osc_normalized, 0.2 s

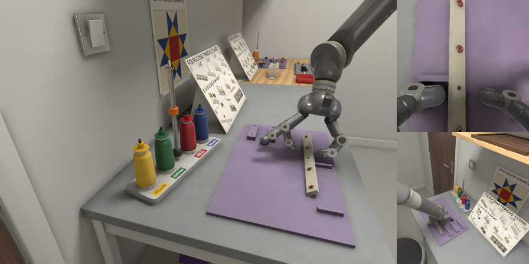R 441 -152 36, 10 47 -88, 99 -3 10, 43, tips 0 -34 158, 30 122 159, 0 32 160, -30 124 157. Base. Camera 511 503 404, 33 -83 -44, -94 -35 -4

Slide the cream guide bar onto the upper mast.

[0.004, -0.005, -0.051, 0.000, 0.000, 0.000, 0.43, 0.000, 0.000, 0.000, 0.000, 0.000, 0.000, 0.000, 0.000, 0.000, 0.000, 0.000, 0.000, 0.000, 0.000, 0.000]
